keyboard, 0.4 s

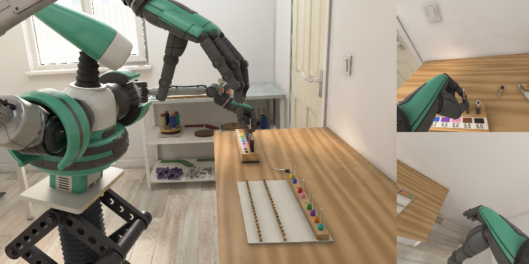R -2 88 507, 0 100 0, 97 0 -23, 96, tips 15 -12 123, 21 106 124, 4 106 125, -13 107 122, -28 104 102. L 191 397 1370, 21 87 -45, -95 6 -32, 0, tips 16 -36 124, 16 -57 125, 7 -45 63, -10 -43 56, -22 -41 51. Base. Camera 522, -1 28 96, 100 5 0

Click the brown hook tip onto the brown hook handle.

L> f5 s1
